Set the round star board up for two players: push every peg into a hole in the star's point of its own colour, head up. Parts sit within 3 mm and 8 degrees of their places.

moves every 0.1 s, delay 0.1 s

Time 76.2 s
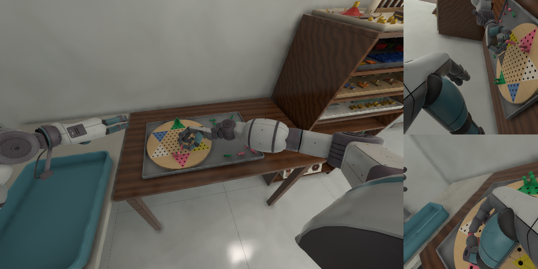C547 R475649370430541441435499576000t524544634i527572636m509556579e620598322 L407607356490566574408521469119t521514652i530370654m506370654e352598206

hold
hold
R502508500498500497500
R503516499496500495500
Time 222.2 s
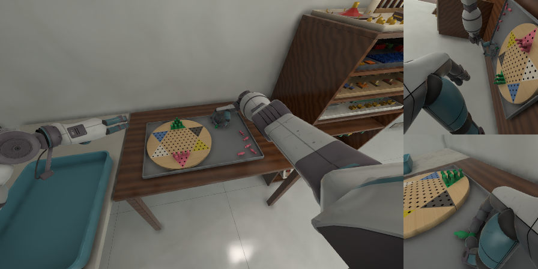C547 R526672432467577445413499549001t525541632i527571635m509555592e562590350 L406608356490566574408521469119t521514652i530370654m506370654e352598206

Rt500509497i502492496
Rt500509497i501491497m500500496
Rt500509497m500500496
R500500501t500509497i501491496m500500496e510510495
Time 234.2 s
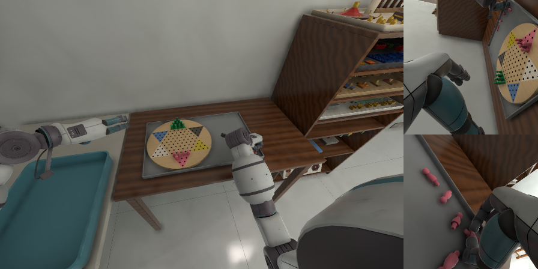C547 R573670377528596496576481562001t524542633i527572635m508555593e567659257 L407608356490566574408521469119t521514652i530370654m506370654e352598206

Rt501508496
Rt501509496i502491496m500500496
R500498500m500500496
R499492500m500500496
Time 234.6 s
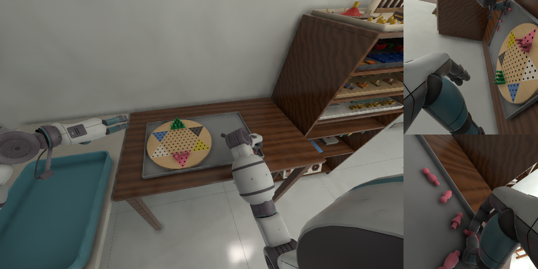C547 R573670377528596496576480562000t524543632i528571635m508554589e567659257 L407608356490566574408521469119t521514652i530370654m506370654e352598206

R496485502499500501500m500500496e499498510
R483482509498501503500e489497523
R469484517496501505500m500500496
R458491523495501506500
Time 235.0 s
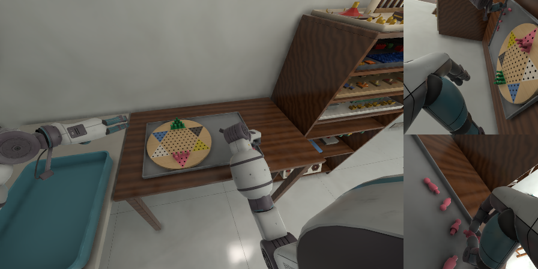C547 R568664380525597494577484562000t524543632i528570635m508554583e565659262 L406608356490566574407521469119t521514652i530370654m506370654e352598206

R455498525494501506500m500501497
R458506523494501506500
R464512520495501507500
R479516512m500501499
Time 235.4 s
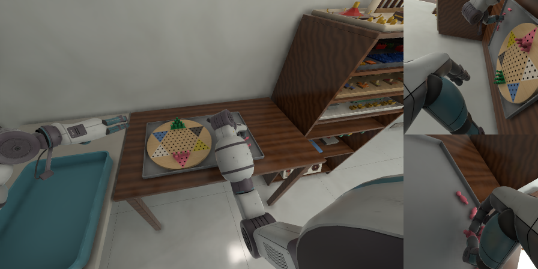C547 R550665389516598485579496562000t524543632i528570635m508555580e551656277 L407608356490566574408521468119t521514652i530370654m506370654e352598205

R492517504500500502500e497500499
R499513500
R501506500
hold
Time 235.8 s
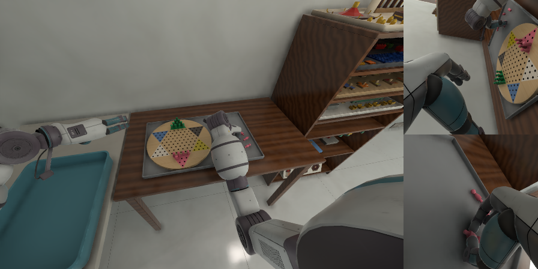C547 R546671392513598484579499562000t524543632i528570635m508556579e546655279 L406608356490566574408521469119t521514652i530370654m506370654e352598206

hold
hold
Rt503509497
Rt502507498i500493497
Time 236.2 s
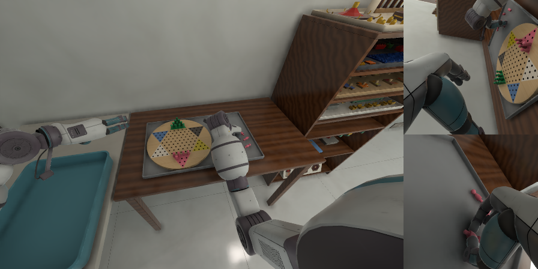C547 R546671392513598484579499562000t523543632i528570635m508556579e547655279 L407608356490566574408521469119t521514652i530370654m506370654e352598206

Rt501502499i500498499
R500501500t499500500i501500500
R500500500t500499500i501501500
R501500499500500501500t500499500i500501500
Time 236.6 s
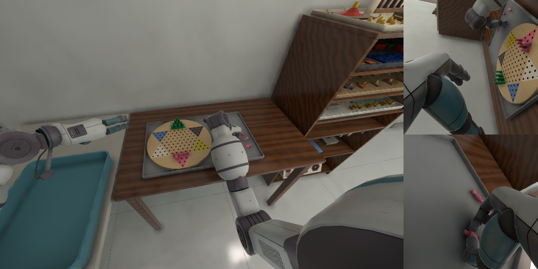C547 R546671392513598484579499562001t524542632i528571635m508556579e546655279 L407608356490566574408521469119t521514652i530370654m506370654e352598206

R502500498503499503500t500499500
R503501497507498506500t500497500i499503500
R504501496513497511500t500494501i499507500m500499504e513509471
R506499495518497516500t501494501i499508500m500500507e533510463
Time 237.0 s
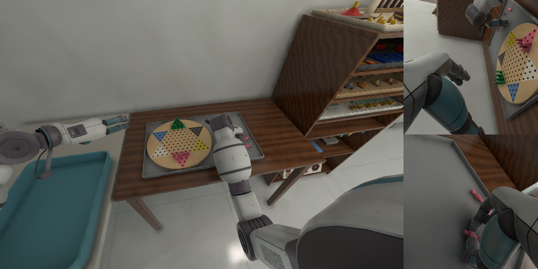C547 R546671391507599491577500563005t523540632i527574635m508556579e547656275 L407608356490566574408521469119t521514652i530370654m506370654e352598205

R507500493521496519500t501497501i499504500m500500507e555508458
R507501493522496520500t500501500m500500507e567503455
R506503494522496520500t500502500m500499506e567498454
R505504494521495519500m500499506e551495452
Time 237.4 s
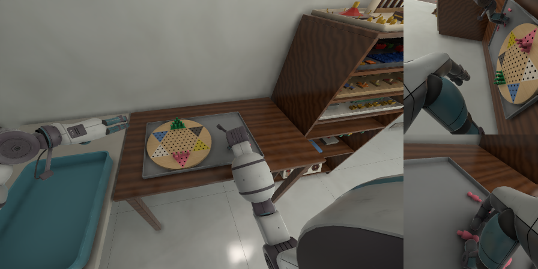C547 R547671390484597517574500567011t524536633i526579635m508555587e567659259 L407608356490566574407522469119t521514652i530370654m506370654e352598206

R504504495516496515500e530496459
R503503496511498510500e522496473
R501504498506499506500e515497486
Re507498494
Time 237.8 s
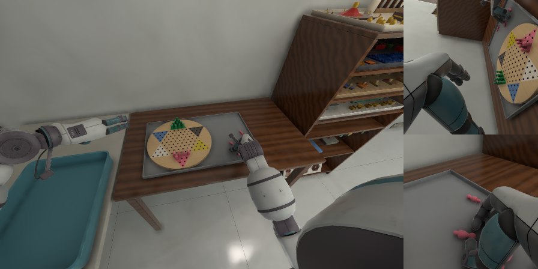C547 R548671389463585538570499571008t525538633i526579635m508554593e583657243 L407608356490566574408521469119t521514652i530370654m506370654e352598206

hold
Rt499498501
Rt499501500i500498499m500500499
Rt499503499i500495498m500499496
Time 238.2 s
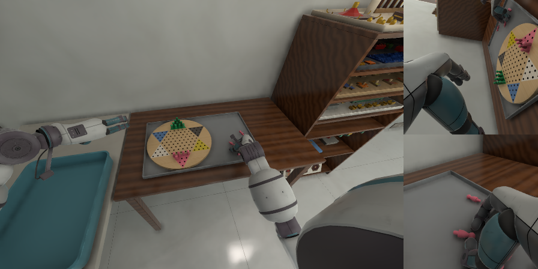C547 R548671389461584539570499571008t525538633i526579635m508554593e585657242 L407608356490566574408521469119t521514652i530370654m506370654e352598206

Rt499505498i501494498
Rt499508497i501492497m500500496
R499502500t500508498i501493498m500500496
Rt500507498i501494498m500500496
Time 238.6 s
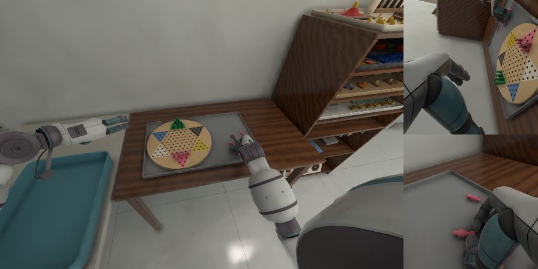C547 R548672389461584539570499571000t525543630i527572633m508554588e585657242 L407608356490566574408521469119t521514652i530370654m506370654e352598206

Rt500506499m500500496
Rt500506498i501493498m500500496
R500502501t500507498m500500496
Ri501492497m500500496
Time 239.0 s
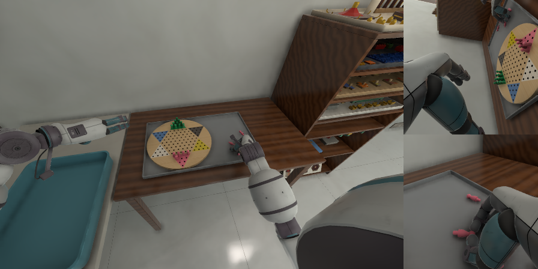C547 R548671389461584539570499571000t525545631i527572633m508554583e585657242 L407608356490566574408521469119t521514652i530370654m506370654e352598206

Rt501508498m500501497
hold
hold
hold
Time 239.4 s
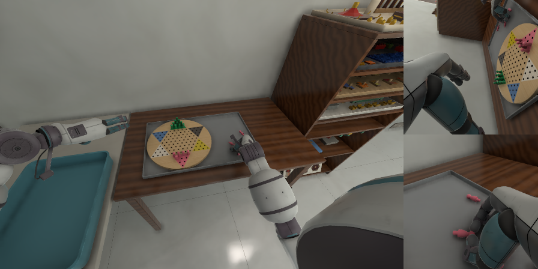C547 R548671389461584539570499571000t525545632i527572634m508555579e585657242 L406608356490566574408521469119t521514652i530370654m506370654e352598206

R500501501
R500493501
R500480502
R499461501500498499500t500504498i501494498m500501499
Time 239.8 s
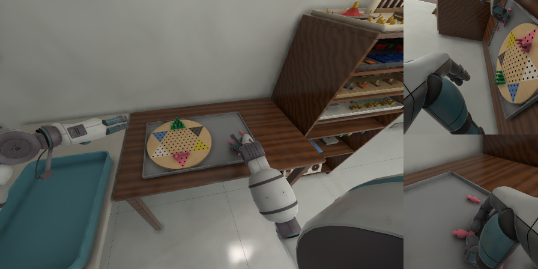C547 R548669389461584539570499571000t525545632i527572634m508555579e585657242 L407608356490566574408521469119t521514652i530370654m506370654e352598206

R497448499500494499500t500502499i501497499e516494522
R490446497501482498500i501496499e539485525
R482453495503469496500t501504498i501495498e559475527
R474466492504461494500t501505497i501494497
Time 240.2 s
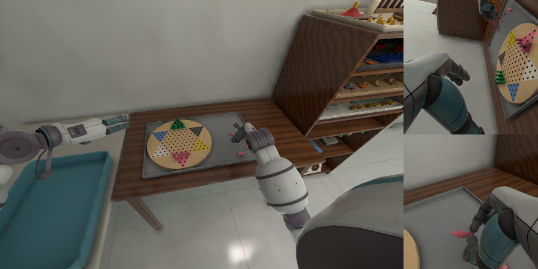C547 R546651388459584535561497579000t525544632i527572635m508556578e593654250 L407608356490566574408521469119t521514652i530370654m506370654e352598206

R467479490505458493500t501507497i501494497
R462489488508458491500t501508496i501493496
R460496487510459490500t501509496i501492496
R459498487512459490500
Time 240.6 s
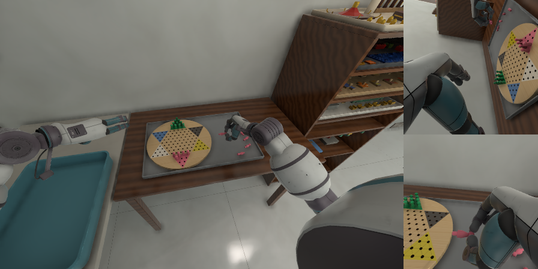C547 R529641383456589515499483599000t525544632i527572635m508556578e618640261 L406608356490566574407521469119t521514652i530370654m506370654e352598206

R459498488513460491500t501510496i502491496
R460500487515461491500
R460500487518462491500
R460499487520463491500
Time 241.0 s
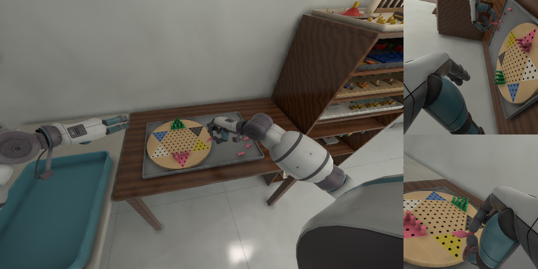C547 R514640378464593510448471580000t525545633i527572635m508556578e633622278 L406608356490566574408521469119t521514652i530370654m506370654e352598206

R460499486522463492500
R460499486524465493500e496478537
R461500486525466493500e489487532
R461500485527467494500
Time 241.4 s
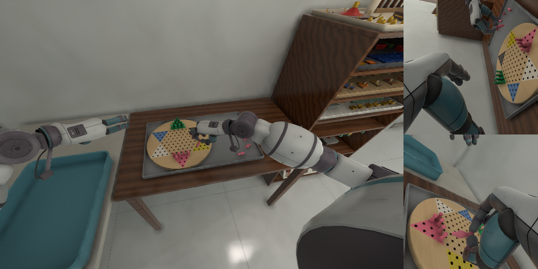C547 R495640372469591526410463524000t525545633i528572635m508556578e634609296 L407608356490566574408521468119t521514652i530370654m506370654e352598205

R462499486529468496500
R466502486531470497500
R471502488533472497500
R477504490534475497500
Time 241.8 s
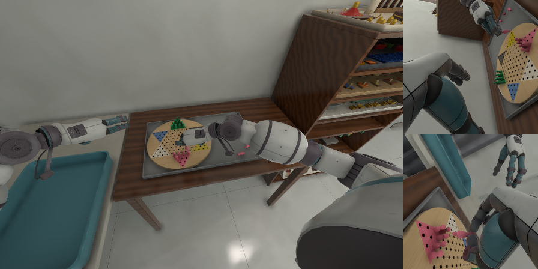C547 R479639367459577549409473467000t525545633i528572635m508556578e628607306 L407608356490566574408521468119t521514652i530370654m506370654e352598206

R483505492533478498500
R490507495524484499500
R496509497515491499500
R499507499507496500500t502508496i501492495
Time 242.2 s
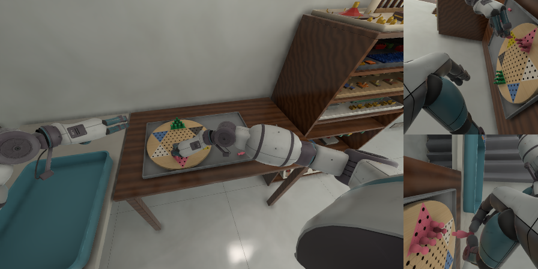C547 R473641365446555564422497437000t525545633i528572635m508556578e626606310 L407608356490566574408521469119t521514652i530370654m506370654e352598206

R499504500t501505498i500494497
Rt501504499i500495498
Rt501504498i501496498
hold
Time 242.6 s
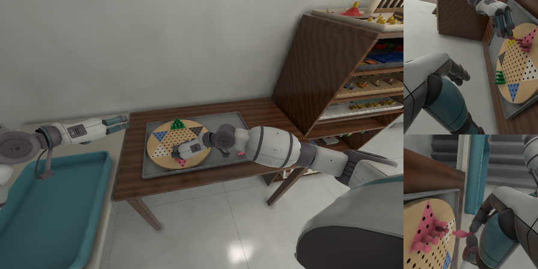C547 R472642365445552565424499435000t525544633i527572635m508556578e626607310 L407608356490566574408521469119t521514652i530370654m506370654e352598206

hold
R501510500496505502500
R502520500494510504500
R501523500496508504500i501495498
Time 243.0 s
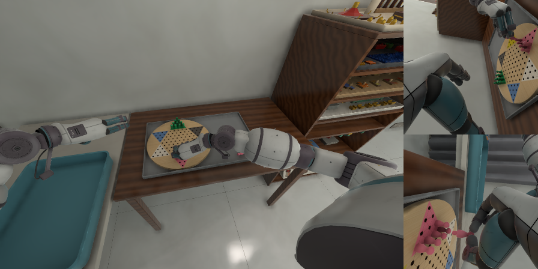C547 R472644365446553565422497437000t525544633i527572635m508556578e626608309 L407608356490566574408521469119t521514652i530370654m506370654e352598206

R500519500499504502500t501506497i501494497
R500518500t501507497
R500517499t501504498i500496498
R500512500
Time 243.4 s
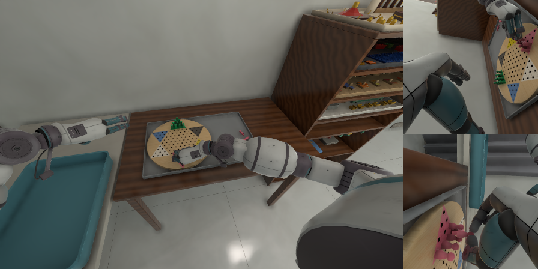C547 R473652365449554567418492444000t525544633i527572635m508556578e625613304 L406608356490566574408521469119t521514652i530370654m506370654e352598206

R500506500
R500502500
hold
hold
hold
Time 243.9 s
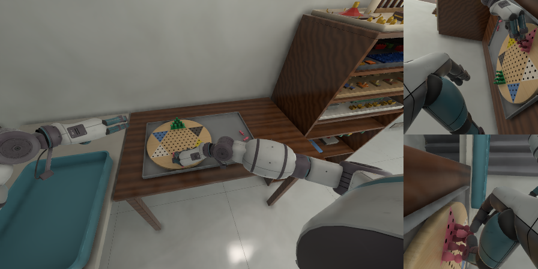C547 R473656365449554567418492444000t525544633i527572635m508556578e625614304 L407608356490566574408521469119t521514652i530370654m506370654e352598206

R501500501
R501501502
R501502501
R500502500
R500502500
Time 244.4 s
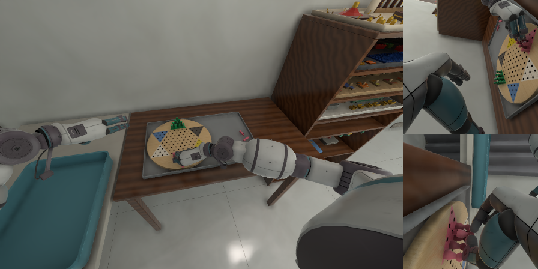C547 R473656366449554567418492444000t525544633i527572635m508556578e625613304 L407608356490566574408521469119t521514652i530370654m506370654e352598206

R500502500
R500502500
hold
hold
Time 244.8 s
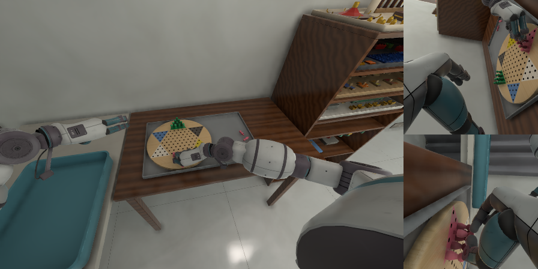C547 R473657366449554567418492444000t526544633i527572635m508556578e625613304 L407608356490566574408521469119t521514652i530370654m506370654e352598206

hold
R500501499
R499503499
R499505499
R500505500
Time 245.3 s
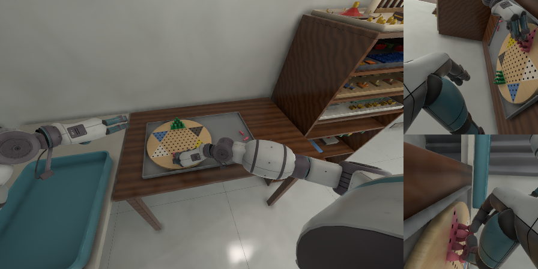C547 R473658365449554567418492444000t526544633i527572635m508556578e624614304 L407608356490566574408521469119t521514652i530370654m506370654e352598206

R500503500
R500501500
hold
hold
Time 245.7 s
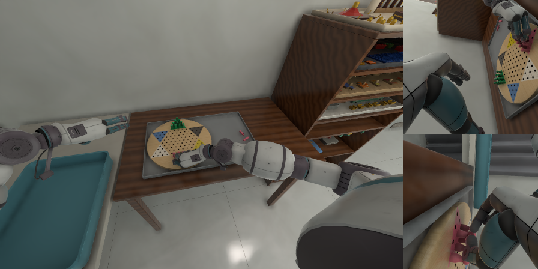C547 R473659365449554567418492444000t526544633i527572635m508556578e624614304 L407608356490566574408521469119t521514652i530370654m506370654e352598206

Rt500502499i500498499
R500501500t499500500i500499500
Rt500499500i500501500
hold
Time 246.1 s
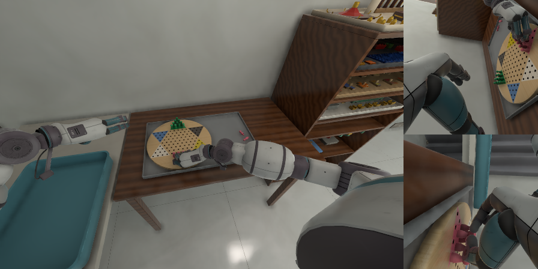C547 R473659365449554567418492444000t525544633i527572635m508556578e624614304 L407608356490566574408521469119t521514652i530370654m506370654e352598206

Rt501498500i500502500
Ri500502500
Rt500495500i499505500m500500501
Ri499505500m500499506
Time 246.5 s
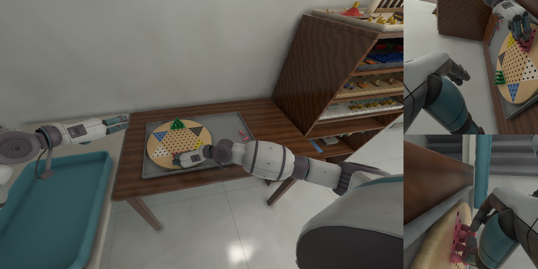C547 R473659365449554567418492444003t526542633i527574635m508556578e624614303 L407608356490566574408521469119t521514652i530370654m506370654e352598206

Rt499496500m500500507
Ri500502500m500500507
Rt499499500m500500507
Rm500499506
